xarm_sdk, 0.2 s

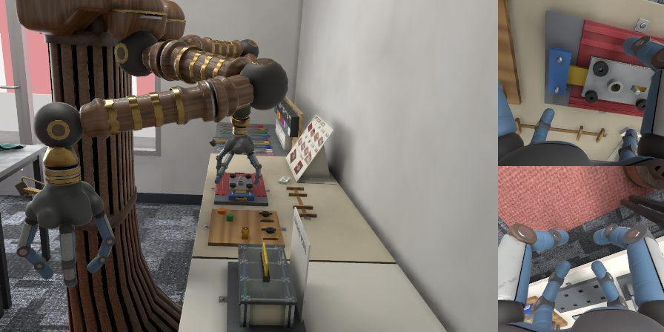R 48 -721 198, 0 0 -100, 94 34 0, 60, tips 0 -40 179, 40 0 179, 0 40 179, -40 0 179. L 387 192 98, 0 0 -100, -84 55 0, 159, tips 0 91 179, 146 0 157, 0 -88 179, -143 0 160. Base. Camera 349 -1459 644, 5 96 -29, 100 -3 5
right.set_servo_cartesian([47.6, -720.8, 198.1, 179.9, 0.0, 110.1])
right.set_gripper_position(260)
right.move_thumb(0.0, -39.8, 178.7)
right.move_index(39.6, 0.0, 178.8)
right.move_middle(0.0, 39.6, 178.8)
right.move_ring(-39.7, 0.0, 178.8)
left.set_servo_cartesian([386.5, 191.8, 98.4, 179.8, 0.2, -123.1])
left.set_gripper_position(692)
left.move_thumb(0.0, 90.9, 179.0)
left.move_index(145.6, -0.1, 157.2)
left.move_middle(-0.3, -87.7, 178.7)
left.move_ring(-143.4, -0.4, 159.9)
base.move(0.0, 0.0, 0.0)

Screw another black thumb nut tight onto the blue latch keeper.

right.set_servo_cartesian([47.6, -720.6, 198.3, 179.9, 0.0, 110.1])
right.move_thumb(0.0, -39.4, 179.0)
right.move_index(39.6, 0.0, 179.4)
right.move_middle(0.0, 39.6, 179.4)
right.move_ring(-39.6, 0.0, 179.4)
left.set_servo_cartesian([398.6, 167.6, 99.0, 179.8, 0.2, -102.6])
left.set_gripper_position(614)
left.move_thumb(0.0, 83.9, 179.0)
left.move_index(145.8, -0.1, 156.9)
left.move_middle(-0.3, -74.7, 178.7)
left.move_ring(-145.9, -0.4, 157.6)
base.move(-0.1, 0.0, 0.0)
